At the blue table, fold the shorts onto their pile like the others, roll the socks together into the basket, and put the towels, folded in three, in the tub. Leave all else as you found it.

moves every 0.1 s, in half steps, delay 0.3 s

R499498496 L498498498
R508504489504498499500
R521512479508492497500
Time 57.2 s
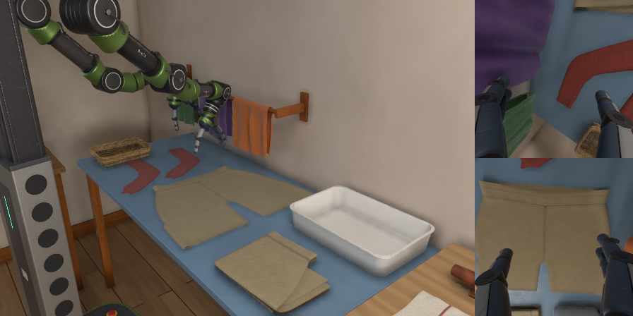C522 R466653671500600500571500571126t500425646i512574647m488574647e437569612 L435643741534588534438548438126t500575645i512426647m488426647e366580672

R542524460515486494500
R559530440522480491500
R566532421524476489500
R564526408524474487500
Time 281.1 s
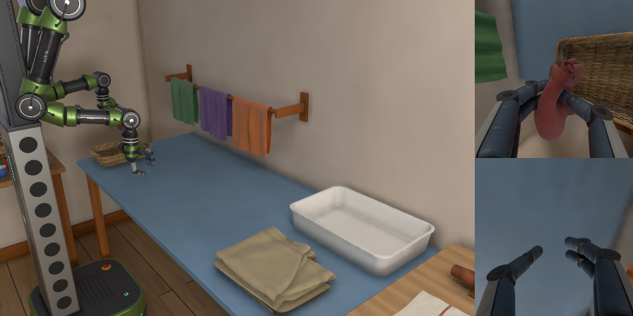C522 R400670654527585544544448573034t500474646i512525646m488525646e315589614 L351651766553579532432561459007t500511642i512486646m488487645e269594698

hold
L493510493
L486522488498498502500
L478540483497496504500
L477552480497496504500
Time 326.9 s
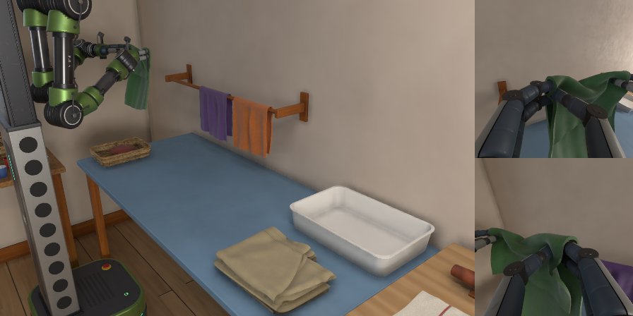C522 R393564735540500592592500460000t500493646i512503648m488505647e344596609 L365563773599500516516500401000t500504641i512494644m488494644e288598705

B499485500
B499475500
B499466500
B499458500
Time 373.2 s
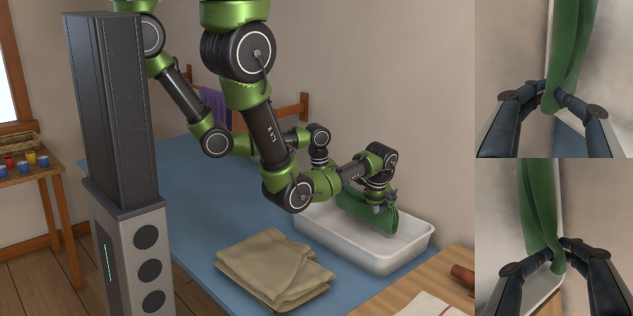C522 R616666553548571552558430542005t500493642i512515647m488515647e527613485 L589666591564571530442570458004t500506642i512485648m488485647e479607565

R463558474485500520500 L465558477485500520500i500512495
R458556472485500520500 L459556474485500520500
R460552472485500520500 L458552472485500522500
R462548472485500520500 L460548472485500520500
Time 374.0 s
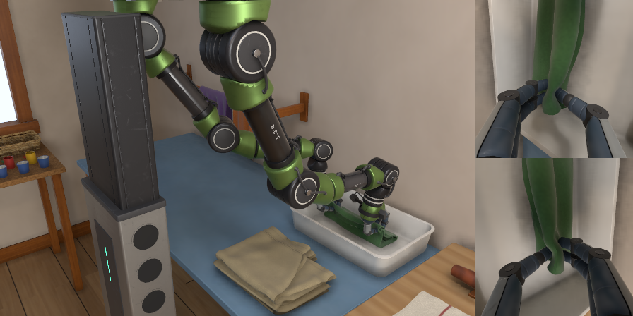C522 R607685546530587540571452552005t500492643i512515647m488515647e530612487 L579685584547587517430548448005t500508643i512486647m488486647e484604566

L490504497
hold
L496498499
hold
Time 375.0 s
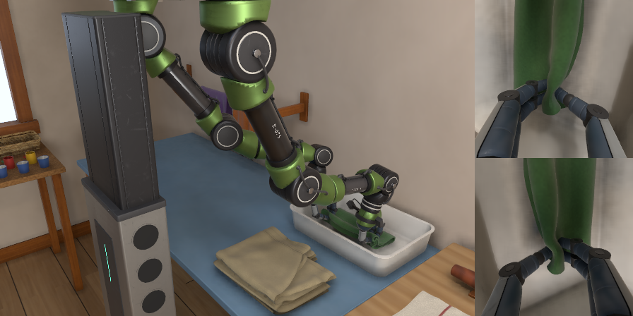C522 R603690543524591535574460554005t500492643i512514647m488515647e531612488 L575690581541591513427540446005t500508643i512486647m488486647e485604567

Re500532500 Le494536499
R500498502 L498500500
hold
hold
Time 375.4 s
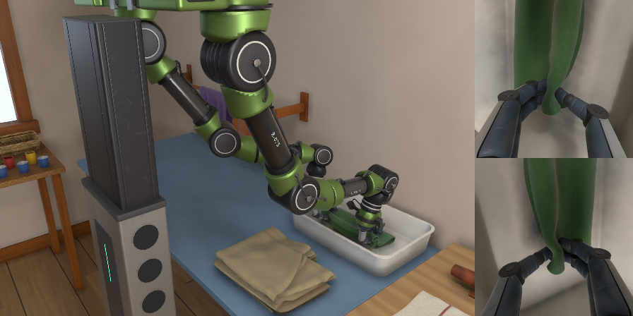C522 R603690543524591535574459554005t500492643i512514647m488515647e530619487 L575690581540591513426540446005t500508643i512486647m488486647e483611566

hold
hold
R496504497498500502500 L496504499498500502500
R494510497497500506500 L494510499495502505500
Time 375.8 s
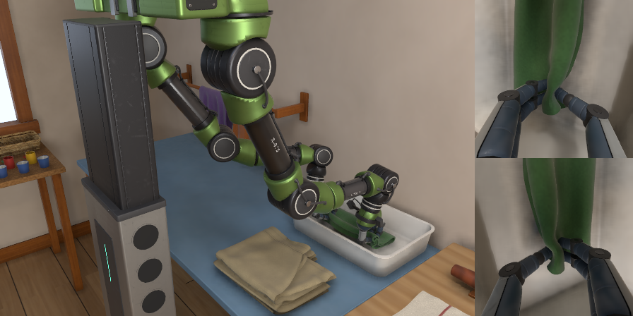C522 R603690543524591535574460554005t500492643i512514647m488515647e530619487 L575690581540591513427540446005t500508643i512486647m488486647e483612566

R495514495495502507500 L494514499495502507500
R495514495495502507500 L494514499495502507500m500510496
R495512495495500507500t500504498i500492497m500493497 L494512499495500507500t500495498i500508497m500507497
R494508497493500507500t500496501i500498499m500499499 L494506499495500507500t500503501i500502499m500501499
R494504497493500509500t500488502i500504500m500504500 L492504497493500509500t500511502i500495500m500495500
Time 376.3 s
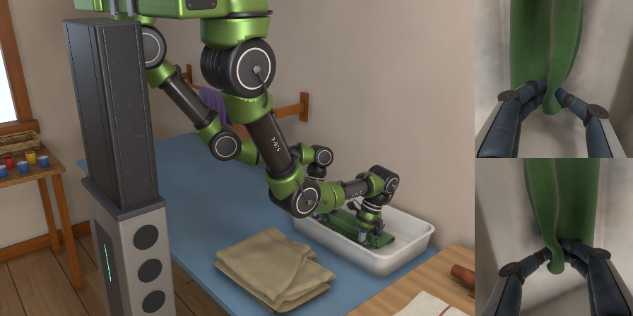C522 R602692543521592533575463555005t500492643i512514647m488514646e532618488 L575692581538592510425537445005t500508643i512486647m488486647e486610567

R492502497490500511500 L492502497492500511500t500509502i500497500m500497500
R493500495492500513500t500486502i500508500m500508501 L494500497492500511500t500514502i500491500m500492500
R492498497492500511500t500493501 L492498497492500511500t500510501i500496500m500495500
R493500495495500509500t500494500i500510500m500509500 L493498495t500513500i500493500m500490500
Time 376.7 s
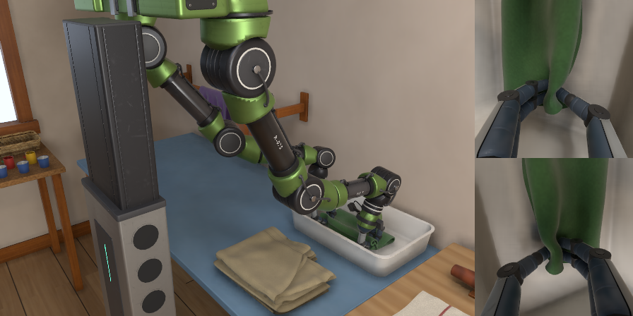C522 R602693542517594530577468556014t500485644i512516647m488517646e535617490 L574693580534594507423532444013t500514645i512484647m488483647e489608568

R492500497495500505500t500496500i500509500m500508500 L491498495495500505500i500497500m500493500
R493498495t500494500i500510500m500509500 L491498495t500512500i500494500m500490500
R491498495t500493500i500509500m500508500 L491498495t500510500i500494500m500491500
R491498495t500491500i500509500m500508500 L491498495t500510500i500494500m500491500
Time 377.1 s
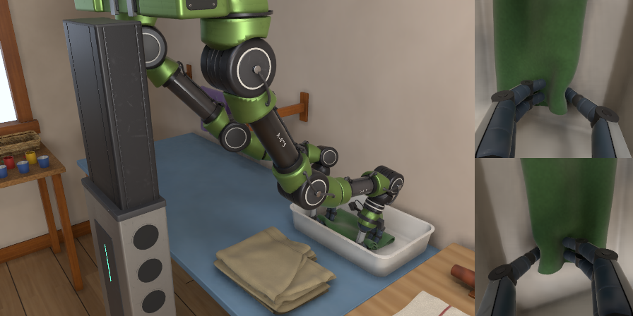C522 R601693541511596526578476557031t500476645i512524646m488524647e537615492 L573693580528596503422525443031t500526645i512478647m488476646e492605569

R491498495t500490500m500509500 L491500495t500510500i500493500
R492498497t500491500i500501500m500507499 L491500495500500500500m500499500
R492498497t500490500i500501500m500508499 L491500495t500509499i500494499m500499500
R492498497t500491500m500501500 L491500495t500507500i500496500
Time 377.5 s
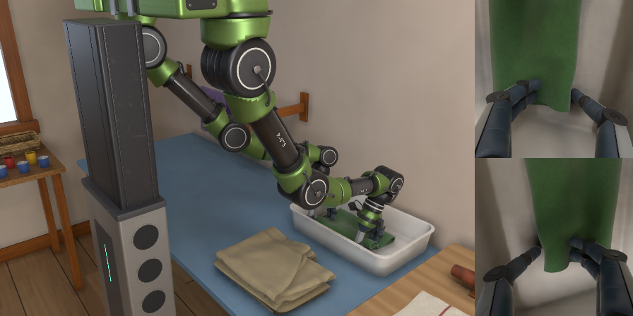C522 R600693541511596525579477557047t500469645i512534646m488533646e536616491 L572693579527596502421523443049t500535645i512472647m488467646e491606569

R491498495t500492500 L491498495t500507500i500496500m500498500
Rm500497501 L493498495t500504500
R493500495 L493500495t500502501
Rt500498501m500498500 Lt500500501
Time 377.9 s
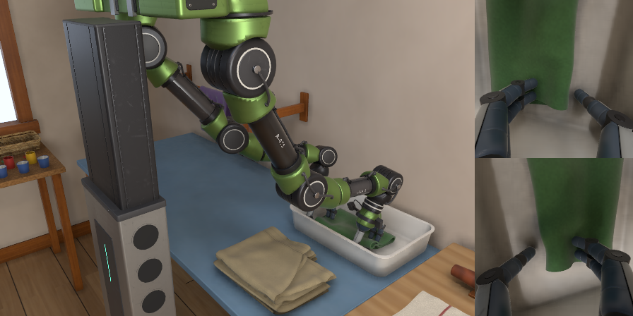C522 R599693540510596525579477557060t500460645i512536646m488540646e535616491 L571693578527596502421523443059t500542644i512466647m488465646e490607569

R496498499t500499501 L496498497t500499501
R496486499505500495500t500500501 L496486497503500494500t500498501
R496470499508500489500t500501501 L496470497508500489500t500498501
R494450497513500482500t500503500 L496450497515500480500t500496500
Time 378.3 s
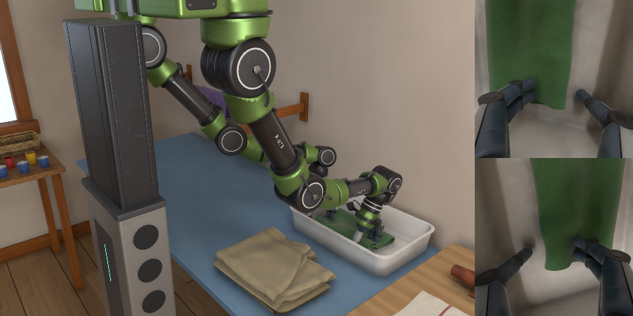C522 R598692539510596525579477557061t500458645i512536646m488537647e535617490 L570692578527596502421523443062t500543645i512464647m488464646e489608568

R492436497518500476500t500504500 L493436495518500476500
R490432497520500473500 L491432495520500473500t500497500
R490432497520500471500 L491432495520500471500
R490436497520500471500 L491436495520500471500t500499500
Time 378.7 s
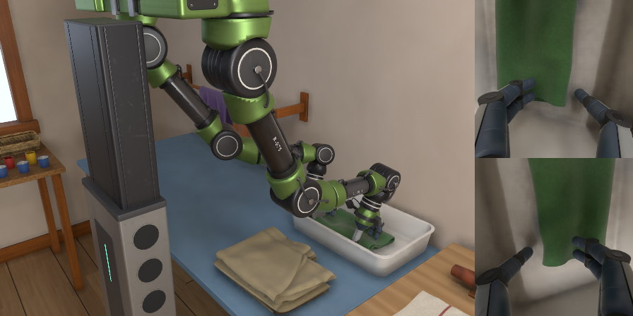C522 R598687539517594529577469556060t500459646i512536646m488537646e528621486 L571687577534594507423532444059t500540646i512464647m488464646e480614565

R491440495520500471500 L491440495520500471500
R489444492522500471500 L489444492520500471500
R487446492522500473500 L487446492520500471500
R487450492520500475500 L487450492520500473500
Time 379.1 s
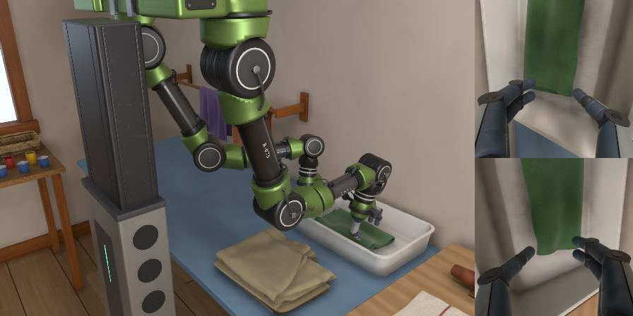C522 R597675539532586540570450551058t500462646i512536646m488537646e517625479 L569675577549585518430550449057t500538646i512464647m488464646e468621561

R487456492518500476500 L487456492518500476500
R489466492513500480500 L489466494515500480500
R491476495511500483500 L492476497510500485500
L494486497507500491500
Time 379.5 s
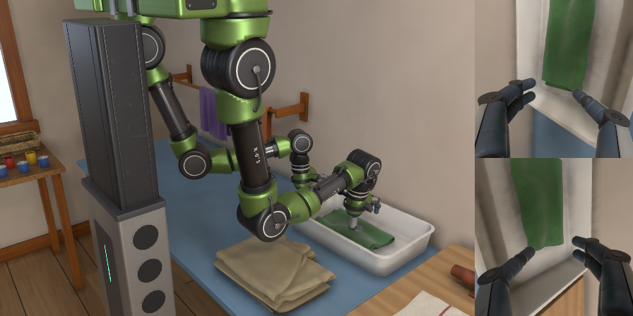C522 R595666538545574550561433544058t500462646i512536646m488537646e507627472 L568666576562574527440567456057t500538646i512464647m488464646e458624558

R496494499
hold
R498498500
hold
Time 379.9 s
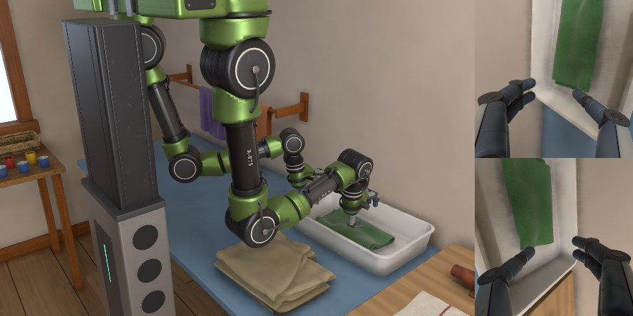C522 R595662537551567554554426540058t500462646i512536646m488537646e503628470 L567662575568566532446574461057t500538646i512464647m488464646e454625557

hold
R498490500 L498492500
R498476500e502484500 L498478500e502482500
R498460500e502466500 L498460500e504464501
R498444500e502450500 L498442500e504450501
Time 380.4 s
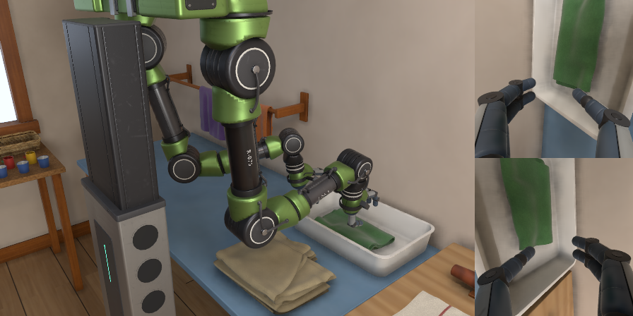C522 R595662537551566554554426540058t500462646i512536646m488537646e503628470 L567662575568566532446574461057t500538646i512464647m488464646e454625557

R498436500e504446503 L498434500e504446501
R498438500e502446502 L498438500e504446501
R498440500e502446500 L498442500e502446500
R498446500e500446500 L498446500e502446500
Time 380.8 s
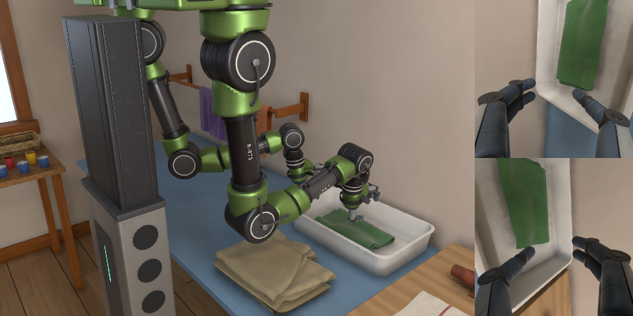C522 R595655537551567554554426540058t500462646i512536646m488537646e503621470 L567655575568566532446574461057t500538646i512464647m488464646e454619557

R498446500e500446500 L498446500e502446500
R498444500e502446500 L498444500e502446500
R498446500e502446500 L498446500e502446500
R498446500e500446500 L498448500e500446500
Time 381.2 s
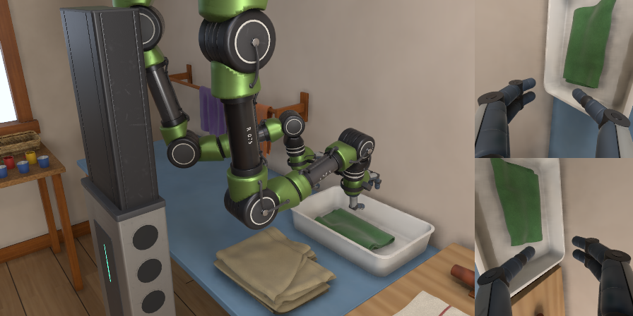C522 R595645537551566554554426540058t500462646i512536646m488537646e503612470 L567645575568566532446574461057t500538646i512464647m488464646e454609557

R498456500e498446500 L498456500e500446500
R498470500e498460500 L496470499e498460500
L496486499
hold
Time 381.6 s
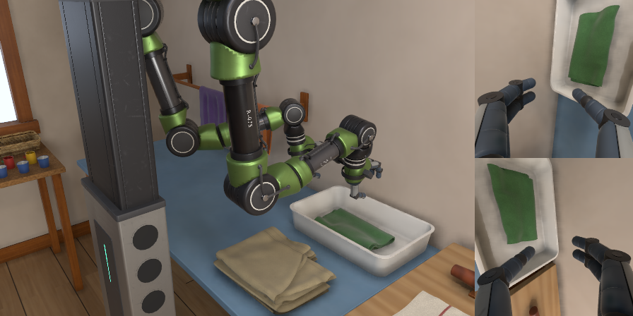C522 R595636537551566554554426540058t500462646i512536646m488537646e503602470 L567636575568566532446574461057t500538646i512464647m488464646e454600557

hold
hold
hold
R493498503507500505500t500505499i500495500m500495500 L491498507493498495500t500495500i500505500m500505500
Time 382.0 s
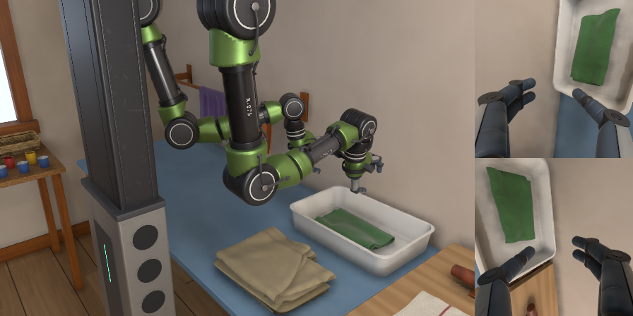C522 R595633537551567554554426540058t500462646i512536646m488537646e503600470 L567633575568566532446574461057t500538646i512464647m488464646e454597557

R491498505514502512500 L484498516483498491500
R486498510523502522500t500505500m500495500 L474498529472496486500t500495500i500505500
R486496514529504526500t500501500i500499500m500499500 L470496536464496481500t500497499
R484496516532504531500t500507499i500495499m500495499 L466498541461496478500t500490498i500508499m500507499
R484498516534504533500t500502500i500498500m500498500 L465498543459496476500t500497499i500503499m500502500
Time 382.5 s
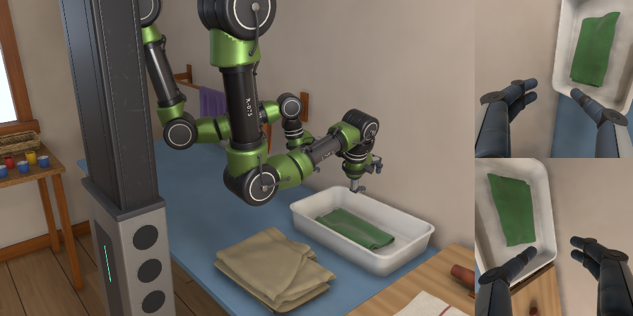C522 R594633538548566558559427534049t500466645i512532646m488533646e503600470 L565633577570566527449573454048t500533646i512468647m488468646e451598558

R484498516536504533500t500507499i500495499m500495499 L463500543459496476500t500492498i500507498m500506499
R484498516536504531500t500499501i500501501m500500501 L466498541459494476500t500504501i500497500m500498500
R484498516536504531500 L464498541459494476500m500498501
R484500516536504531500 L464500541459496476500m500497501
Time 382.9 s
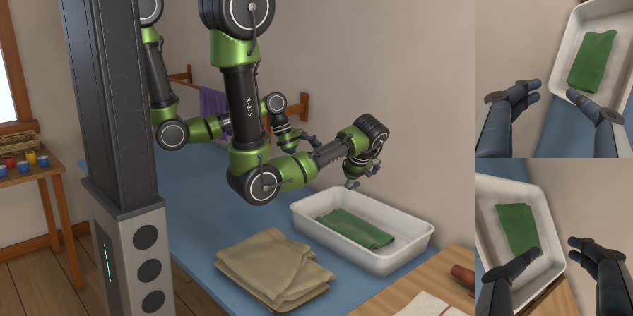C522 R591633541537561570573434519042t500470645i512529646m488530646e505599470 L560633584578561514460566436038t500527644i512473646m488472646e443599559

R484500516536504533500 L464500541459496476500
R484500516534504533500 L466500541459496478500
R484498516534504533500 L466500541459494478500
R484498516534504531500 L466500541459494478500
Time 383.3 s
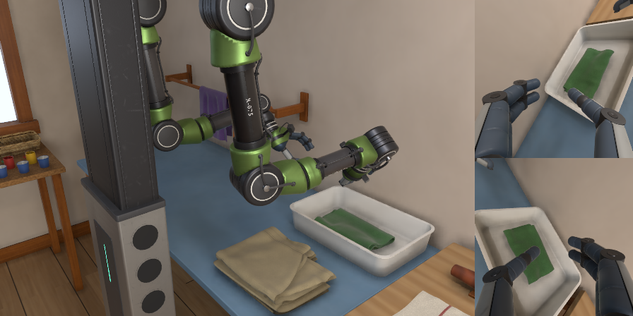C522 R588633545528551581585447504044t500469646i512530647m488530647e506599470 L554633591586551502470553420044t500531645i512470646m488470647e438600559

R484500516536504531500 L466500541459496478500
R482500516536504531500 L464500541459496476500
R481500517536504531500 L466500541459496476500
R481500517534504531500 L466502540459494478500
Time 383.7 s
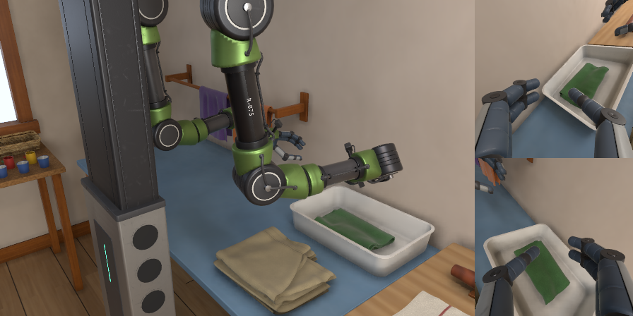C522 R586633548522539589594465493044t500469646i512530647m488530647e508599470 L549633598592539493479534409044t500531645i512470646m488470647e437600560

R484502516532504531500 L468502538460496480500
R484502512528504528500 L471502532464496481500
R488500510525502522500 L476500527472496484500
R491498507518502515500 L483498520480496487500
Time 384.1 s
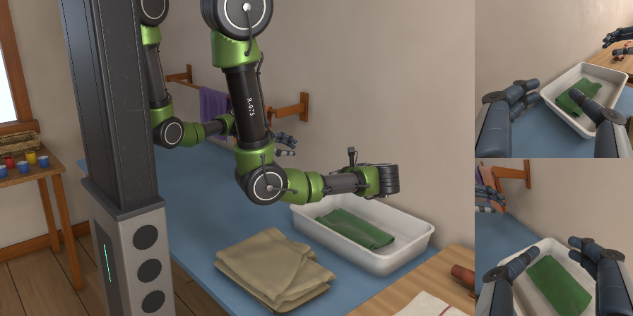C522 R583633551518524595598486485044t500469646i512530647m488530647e509599470 L543633605596524488484513402044t500531645i512470646m488470647e439599564

R493498505511500510500 L488498510
L493500503494500497500
hold
hold
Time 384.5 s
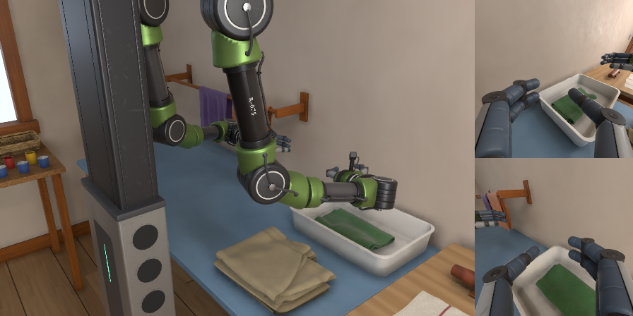C522 R581633553517514598599499483044t500469646i512530647m488530647e510599470 L540633609598514487487500401044t500531645i512470646m488470647e440599567

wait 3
R498498498 L498498498
hold
hold
B500502500
B499508500
L498498500 B498516500
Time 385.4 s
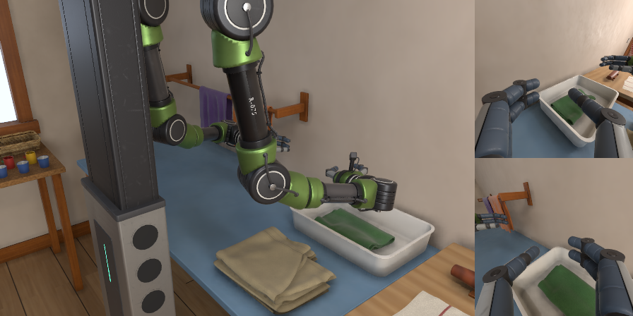C522 R581633553517514598599500483044t500469646i512530647m488530647e510599470 L540633609598514487487499401044t500531645i512470646m488470647e440599567

B498526500
B497534500
B496543500
B495549501
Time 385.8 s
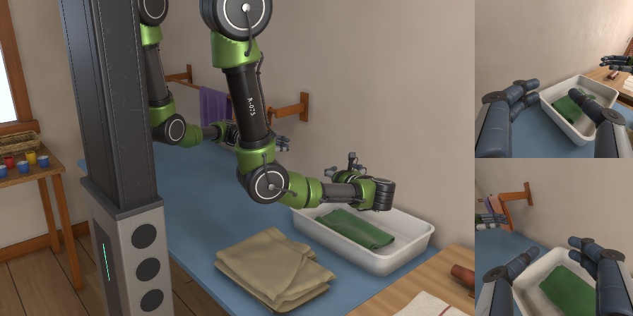C522 R579633555517514598599500483044t500469646i512530647m488530647e506599475 L538633611598514487487500401044t500531645i512470646m488470647e436599571

B495556501
B494560500
B494564500
B493567500
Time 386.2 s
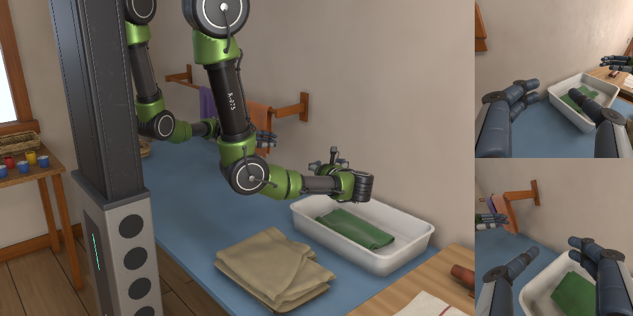C522 R566633570516514598599500483044t500469646i512530647m488530647e493599490 L525633626598514487487500401044t500531645i512470646m488470647e423599586

B493569501
B493570501
B494569501
B494567500
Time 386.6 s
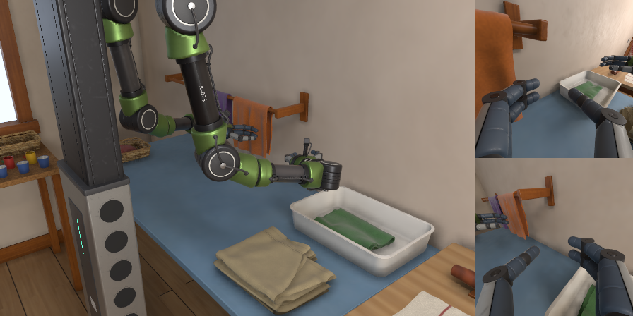C522 R548633590516514598599500483044t500469646i512530647m488530647e475599510 L507633646598514487487500401044t500531645i512470646m488470647e404599607

L500498498 B494564500
B494559500
B495554500
B495548500
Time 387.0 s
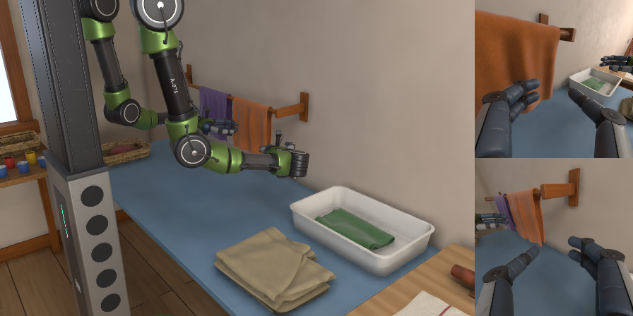C522 R529633612516514598599500484044t500469646i512530647m488530647e457599532 L487633668598514487487499401044t500531645i512470646m488470647e386599628

B496541501
B497532501
B498524500
B498515500
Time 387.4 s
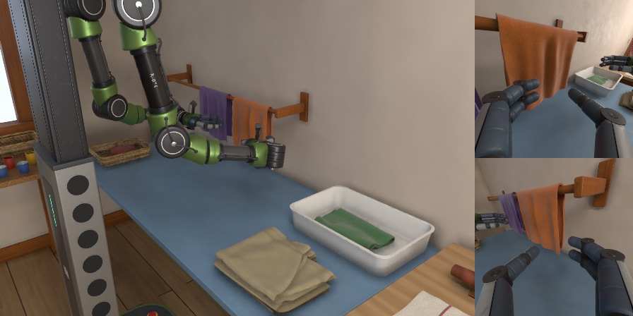C522 R514633628516514598599500484044t500469646i512530647m488530647e443599547 L473633685598514487487499401044t500531645i512470646m488470647e372599643

B499507500
hold
hold
hold
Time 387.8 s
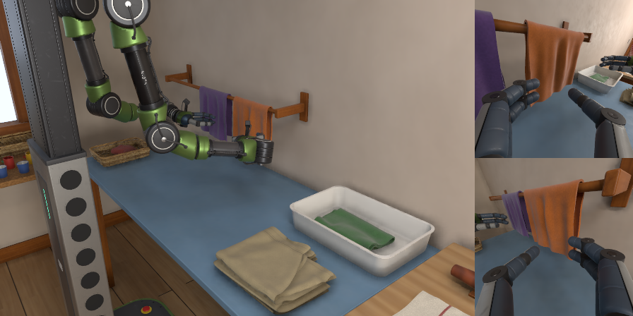C522 R508633636516514598599500484044t500469646i512530647m488530647e438599552 L467633692598514487487499401044t500531645i512470646m488470647e367599648

hold
hold
R507498519 L512506512
R521498537 L533514521
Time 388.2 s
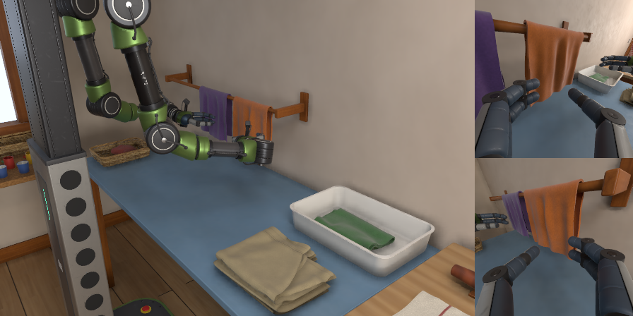C522 R508633635516514598599500484044t500469646i512530647m488530647e438599552 L467633691598514487487500401044t500531645i512470646m488470647e367599648

R539498562 L562522531
R549500580500502500500 L579524538
R552500586 L586518537
R549498580 L580510532
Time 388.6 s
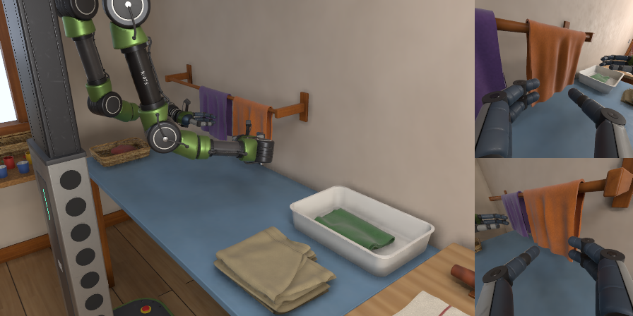C522 R510632639516514598599500484044t500469646i512530647m488530647e443598555 L470634693598513487487500401044t500531645i512470646m488470647e371598653

R537496564 L564502521
R526496546 L547498513502502500500
R512498526 L528496504
hold
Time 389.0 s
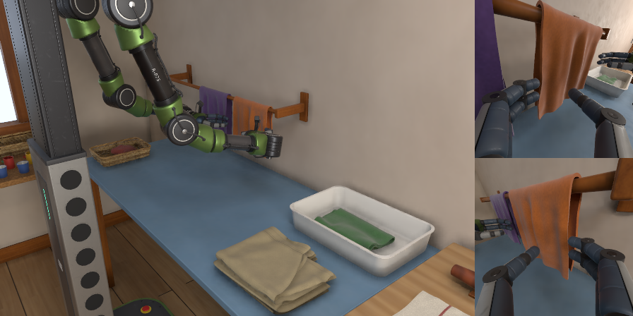C522 R520633653517514598599500483044t500469646i512530647m488530647e455594562 L485638700598513487487499401044t500531645i512470646m488470647e383592665

L502498498
hold
hold
hold
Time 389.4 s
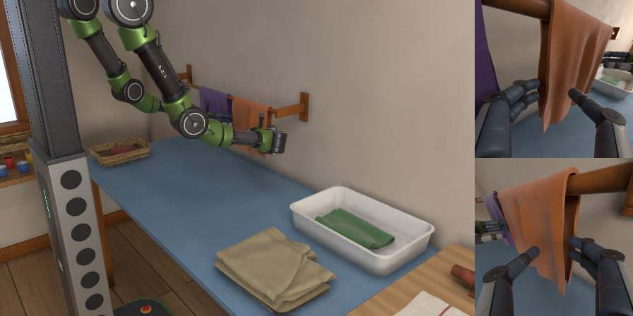C522 R522633658517514598599500483044t500469646i512530647m488530647e458592565 L490637701598514486486500401044t500531645i512470646m488470647e387590668

hold
hold
hold
hold
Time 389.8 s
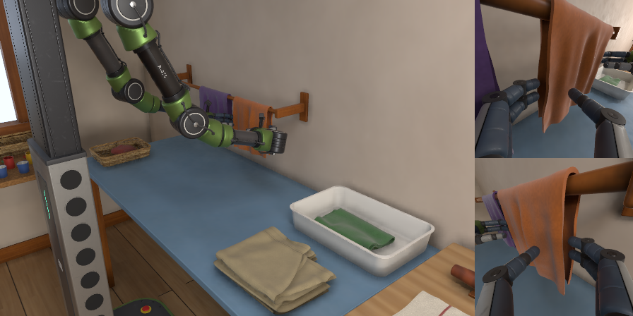C522 R522633658517514598599500483044t500469646i512530647m488530647e458592565 L490637701598514486486500401044t500531645i512470646m488470647e387590668

hold
hold
hold
hold
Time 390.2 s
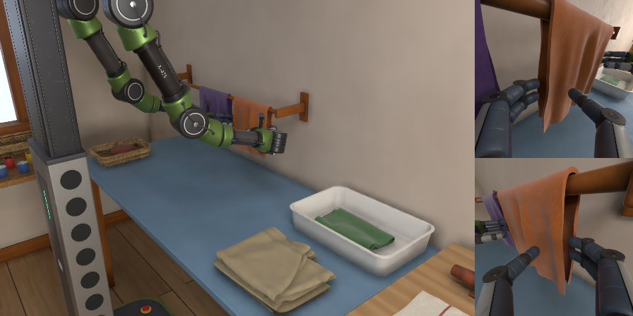C522 R522633658517514598599500483044t500469646i512530647m488530647e458592565 L490637701598514486486500401044t500531645i512470646m488470647e387590668

R493498507 L504498488
R486498516 L509498479
R478498523 L513498469
R474498525 L514498470
R476498525 L515498468
R476498523 L516496472
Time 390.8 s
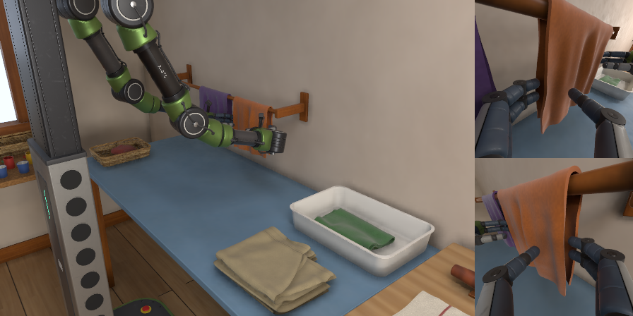C522 R521633660517514598599500483044t500469646i512530647m488530647e458592565 L491637699598514486486500401044t500531645i512470646m488470647e387591667

R484498516 L511498479
hold
hold
hold
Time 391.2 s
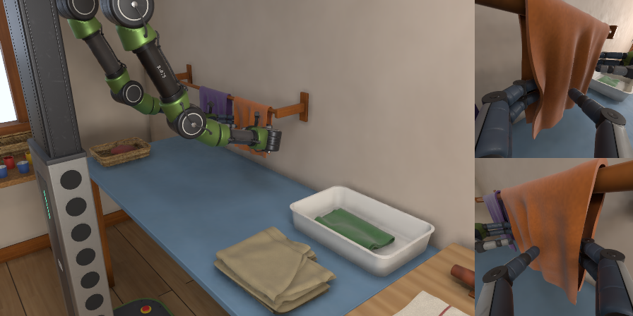C522 R517633664517514598599500483044t500469646i512530647m488530647e456593566 L494637694598514486486500401044t500531645i512470646m488470647e387592664

hold
hold
R498496498
hold
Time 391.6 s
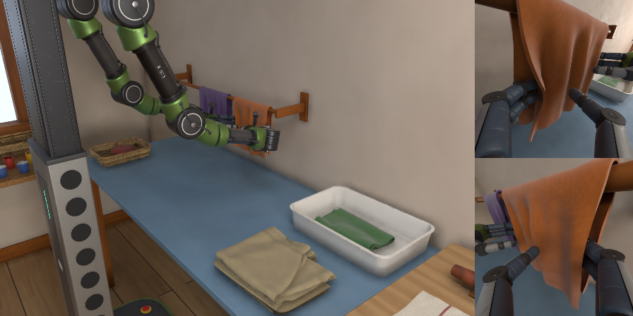C522 R517633665517514598599500483044t500469646i512530647m488530647e455593566 L495637693598514486486500401044t500531645i512470646m488470647e387592664

hold
hold
hold
hold
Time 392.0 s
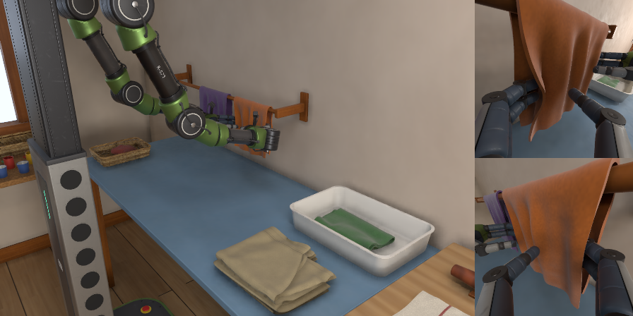C522 R517633665517514598599500483044t500469646i512530647m488530647e455593566 L494637693598514486486500401044t500531645i512470646m488470647e387592664

R499498496t500501500i500499500m500499500 L496498499t500497500i500503500m500503500
R499498494t500506499i500496499m500496499 L496498501t500495499m500504499
R499498492t500504500i500496500m500496500 L493498503t500497500m500503500
R501498492t500506499i500495499m500495499 L493498503t500496500i500504500m500505500
R501498492t500514495i500488497m500488497 L493498503t500496501i500504501
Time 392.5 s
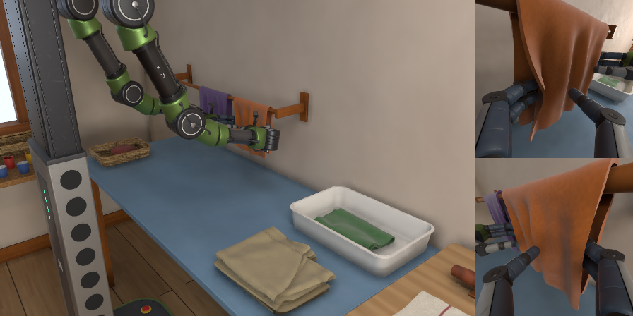C522 R517632664517514598599500483042t500470646i512529647m488529647e455593566 L494637694598514486486500401040t500529645i512472646m488472647e387592664

R501498492t500505500i500495500m500495500 L493498503i500504500m500505500
R501498492t500502501i500497501m500497501 L492498503t500496500i500504500m500505500
R501500490t500499503i500499502m500499502 L492498503t500495500i500505500m500505500
Rt500502502i500497501m500496501 Lt500495500i500505500m500505500
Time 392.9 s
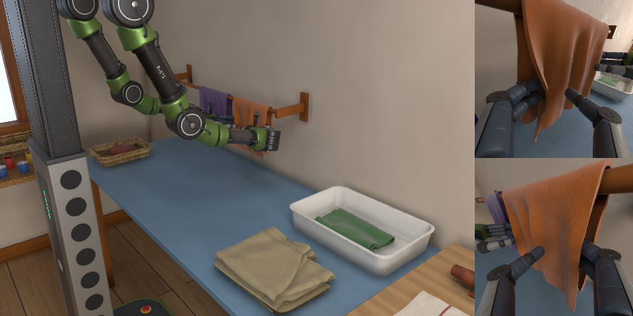C522 R517632663517514598599500483021t500482643i512520645m488520645e455593565 L493637694598514486486500401031t500525646i512476647m488476647e386592664

R499498492t500504500i500495500m500495500 L494498501t500495500i500505500m500505500
R499498492t500505500i500495500m500494500 L493498503t500495500i500505500m500505500
R501498492t500507497i500495498m500495498 L493498503t500495500i500505500m500505500
R501498494t500515494i500489496m500489496 L494498501t500495500i500505500m500505500
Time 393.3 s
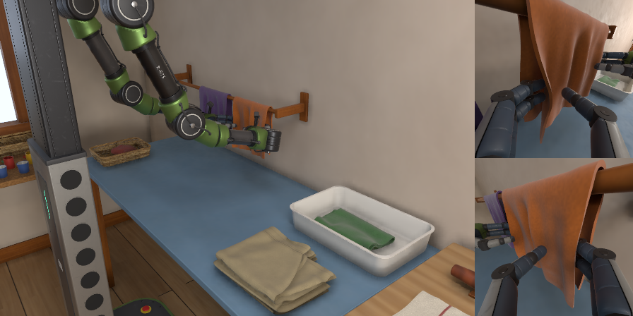C522 R518633662517514598599500483020t500481646i512518647m488518647e455593565 L493637695598514486486500401021t500519646i512481647m488482647e386592664

Rt500504500i500495500m500495500 L496498499t500495500i500505500m500505500
R498498498i500498501m500498501 Lt500495500i500505500m500505500
Rt500498503i500500502m500500502 Lt500495500i500505500m500505500
Rt500502502i500497501m500497501 Lt500495500i500505500m500505500
